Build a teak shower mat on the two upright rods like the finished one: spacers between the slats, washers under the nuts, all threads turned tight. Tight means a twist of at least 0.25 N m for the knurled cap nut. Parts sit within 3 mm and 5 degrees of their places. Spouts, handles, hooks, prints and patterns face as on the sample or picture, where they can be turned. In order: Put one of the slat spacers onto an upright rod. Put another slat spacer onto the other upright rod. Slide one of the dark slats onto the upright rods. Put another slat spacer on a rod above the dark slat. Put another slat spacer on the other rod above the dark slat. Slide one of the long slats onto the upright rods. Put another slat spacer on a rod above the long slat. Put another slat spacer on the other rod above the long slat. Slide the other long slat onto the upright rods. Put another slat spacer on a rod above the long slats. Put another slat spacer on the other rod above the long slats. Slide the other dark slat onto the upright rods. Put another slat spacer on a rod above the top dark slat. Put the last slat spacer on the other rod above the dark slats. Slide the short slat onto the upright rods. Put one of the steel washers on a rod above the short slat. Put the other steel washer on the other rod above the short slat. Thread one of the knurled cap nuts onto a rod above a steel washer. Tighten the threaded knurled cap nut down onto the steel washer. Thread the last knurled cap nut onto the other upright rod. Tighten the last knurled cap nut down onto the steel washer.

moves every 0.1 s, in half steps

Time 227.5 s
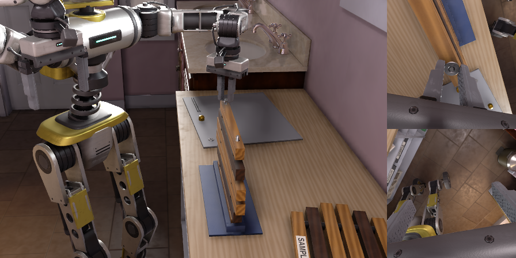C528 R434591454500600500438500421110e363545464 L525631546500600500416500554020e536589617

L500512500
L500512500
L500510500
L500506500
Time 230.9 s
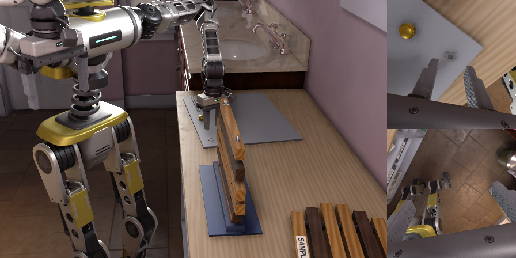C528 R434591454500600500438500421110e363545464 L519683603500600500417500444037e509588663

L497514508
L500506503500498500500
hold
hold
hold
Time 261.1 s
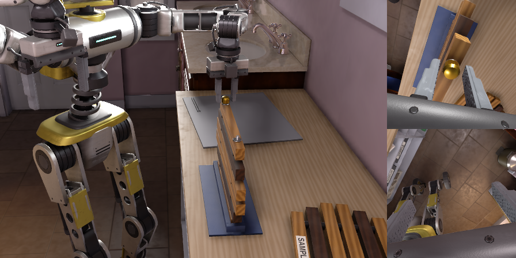C528 R434591454500600500438500421110e363545464 L525631546500600500594500533034e536589617

L500500500500388500500
L499500502500388500500e500494500
L499500502500388500500
L500500500500388500500
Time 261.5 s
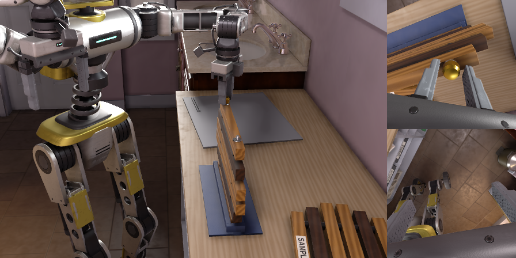C528 R434591454500600500438500421110e363545464 L525631547500600500539500592034e536588617

L501500498500388500500
L500500500500388500500
L500500500500388500500
L500500500500388500500e500492500
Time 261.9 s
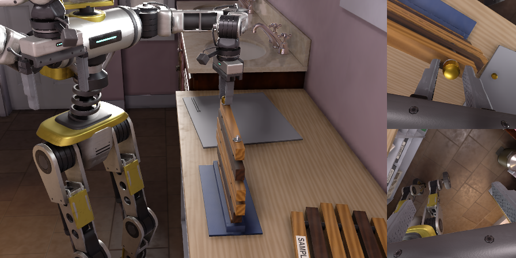C528 R434591454500600500438500421110e363545464 L525631547500600500458500591034e536589617

L500500500501388498500
L500500500501388498500
L500500500500388500500
L500500500500388500500
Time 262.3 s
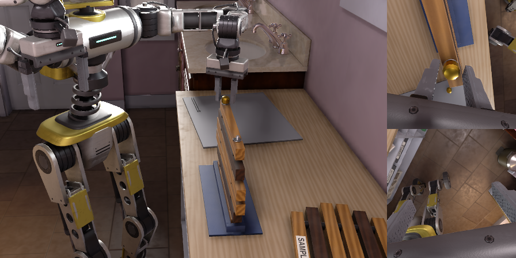C528 R434591454500600500438500421110e363545464 L525631546500600500404500529034e536588617

L500500500501388498500
L500500500501388498500
L500500500500388500500e500494503
L500500500500388500500
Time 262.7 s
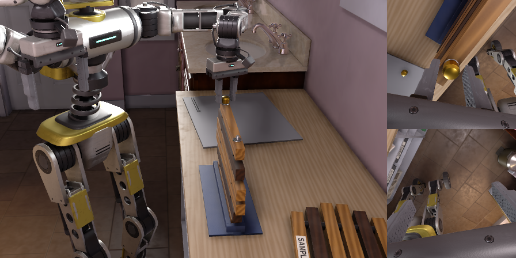C528 R434591454500600500438500421110e363545464 L525631546500600500414500448034e536587617

L500500500501390498500
L500500500501390498500
L500500500500388500500
L500500500498388499500
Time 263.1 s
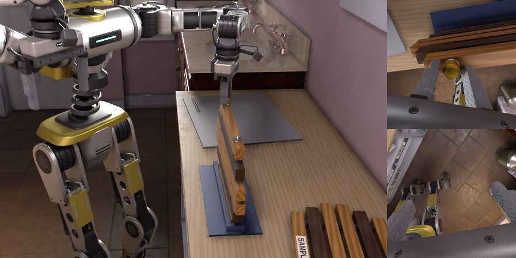C528 R434591454500600500438500421110e363545464 L525631546500600500480500402034e536587617

L500500500500388500500e500494503
L500500500500388500500
L500500500501388498500
L500500500501388498500
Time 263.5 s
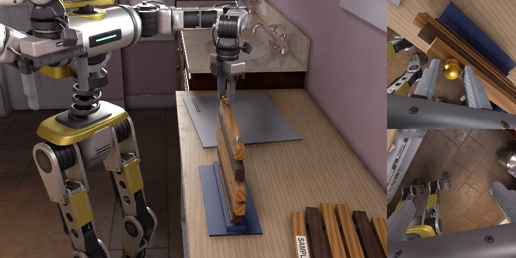C528 R434591454500600500438500421110e363544464 L525631546500600500560500420034e536586617

L500500500500396500500
L500500500500434500500
hold
hold
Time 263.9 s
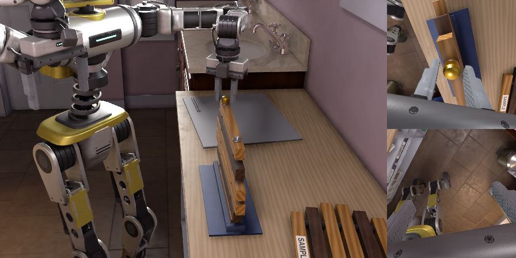C528 R434591454500600500438500421110e363544464 L525631546500600500591500458034e536587617

hold
L500500500500500500466
hold
hold
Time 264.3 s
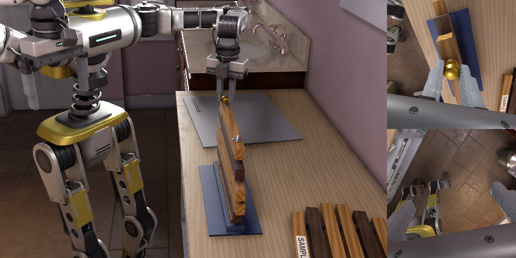C528 R434591454500600500438500421110e363544464 L525631546500600500591500458022e536587617

hold
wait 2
L500500500500524500500
Re502500501 L500500500499550502500e500494503
L500500500499578502500
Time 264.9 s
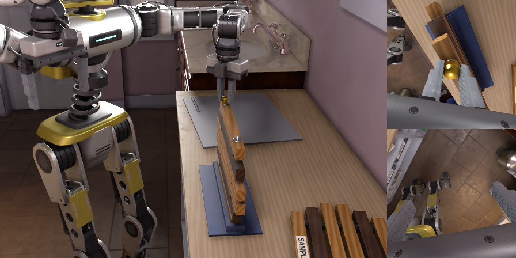C528 R434591454500600500438500421110e363544464 L525631546500600500578500437022e536586617

L500500500499600502500
L500500500499610502500
L500500500499612502500
L499500502500612500500
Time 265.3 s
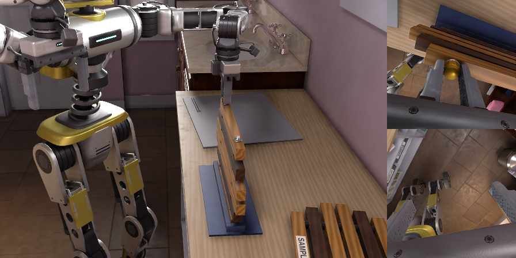C528 R434591454500600500438500421110e363544464 L525631546500600500507500400022e536587617

L497500500502612501500
L500500500502612501500e503498500
L500500500500612503500
L500500500502612501500
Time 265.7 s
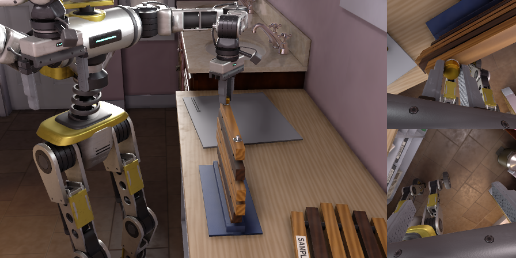C528 R434591454500600500438500421110e363545464 L525631546500600499431500428022e535587617

L499500502502612501500
L500500500502612501500
L500500500502612501500
L500500500502612501500e501496498
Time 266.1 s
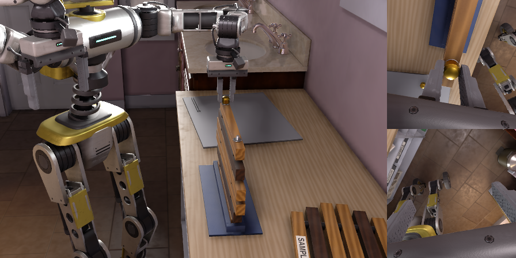C528 R434591454500600500438500421110e363545464 L525632546500600499400500503022e536588617

L500500500502612501500
L500500500502612501500
L500500500503612500500
L500500500503612500500
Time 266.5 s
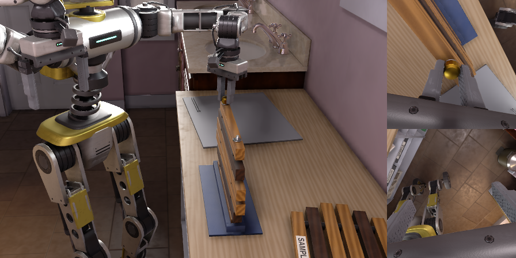C528 R434591454500600500438500421110e363545464 L525632546500600499435500576022e536588617

L500500500502612501500
L500500500500612500500e500496500
L500500500501612498500
L500500500501612498500
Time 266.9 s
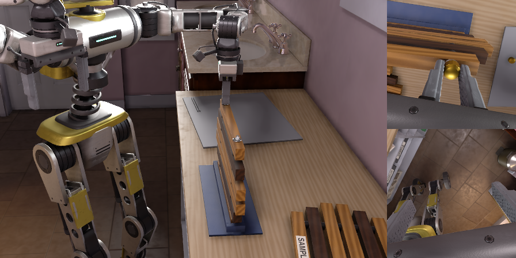C528 R434591454500600500438500421110e363544464 L525632546500600500513500599022e536588617

L500500500500612500500
L500500500500612500500
L500500500500612500500
L500500500500612500500
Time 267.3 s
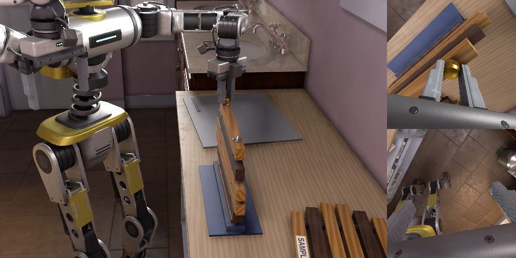C528 R434591454500600500438500421110e363545464 L525632546500600500582500557022e536589617

L500500500500608500500e500496503
L500500500500588500500
L500500500500564500500
L500500500500536500500
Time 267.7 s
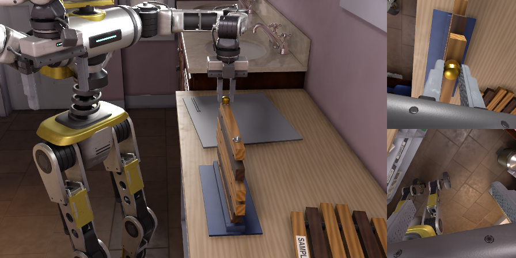C528 R434591454500600500438500421110e363544464 L525632546500600500600500502022e536589617

hold
hold
L500500500500500500512
hold
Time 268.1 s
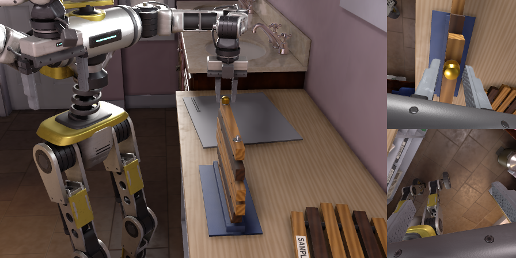C528 R434591454500600500438500421110e363544464 L525632546500600500600500499034e536589617

hold
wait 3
L500500500500476500500
L500500500500448500500
L500500500500422500500
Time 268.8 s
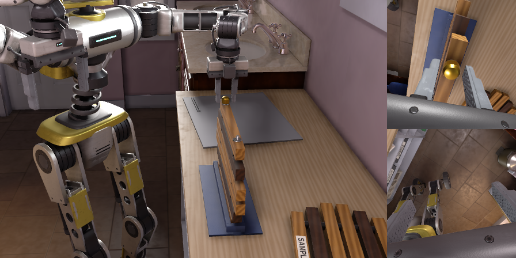C528 R434591454500600500438500421110e363544464 L525632546500600500598500518034e536589617

L500500500500400500500
L500500500500390500500
L500500500500388500500e500492500
L500500500500388500500
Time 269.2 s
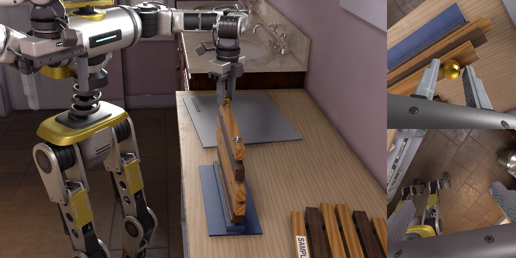C528 R434591454500600500438500421110e363545464 L525632546500600500557500582034e536589617

L500500500500388500500
L500500500500388500500
L502500501501388498500
L500500500501388498500
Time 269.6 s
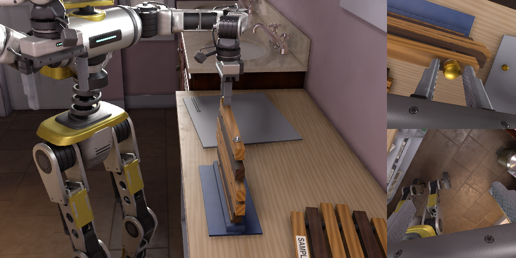C528 R434591454500600500438500421110e363545464 L525632547500600500477500597034e536588617

L500500500500388500500
L500500500500390500500e500494503
L500500500500388500500
L500500500500388500500
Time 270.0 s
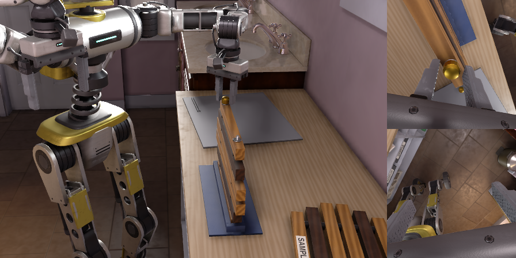C528 R434591454500600500438500421110e363545464 L525632546500600500413500549034e536588617

L500500500500388500500
L500500500501388498500
L500500500501388498500
L500500500500388500500e500492503
